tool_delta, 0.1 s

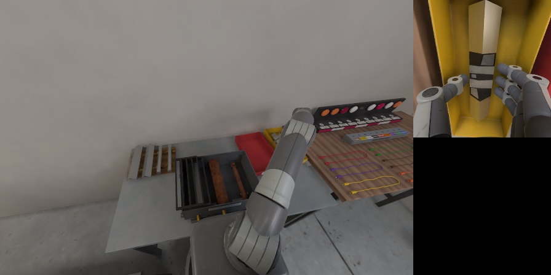R 578 776 675, 3 100 2, -98 4 -19, 59, tips 0 -42 176, 30 40 178, 0 40 178, -30 40 178. Base. Camera 789, 0 72 70, 100 0 0

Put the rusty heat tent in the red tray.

R500499476500500500501t500500500i500501500m500501500r500501500 B500500500
